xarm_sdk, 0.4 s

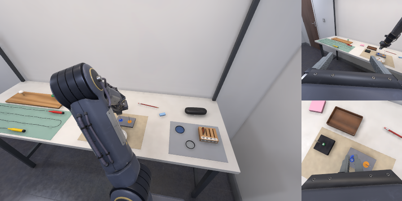R 279 -623 906, 25 -42 -87, -87 -50 -1, 13. L 383 32 1104, 47 -87 -13, -88 -47 -1, 110. Camera -15 -83 1509, 12 -74 -66, -99 -16 0
right.set_servo_cartesian([279.3, -622.6, 906.4, -179.4, -29.1, -60.5])
right.set_gripper_position(99)
left.set_servo_cartesian([383.2, 31.9, 1104.0, -177.1, -82.4, -64.6])
left.set_gripper_position(850)

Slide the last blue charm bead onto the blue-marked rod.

right.set_servo_cartesian([281.1, -627.3, 896.3, -179.6, -28.9, -60.7])
right.set_gripper_position(60)
left.set_servo_cartesian([383.0, 31.6, 1104.3, -176.5, -82.5, -65.3])
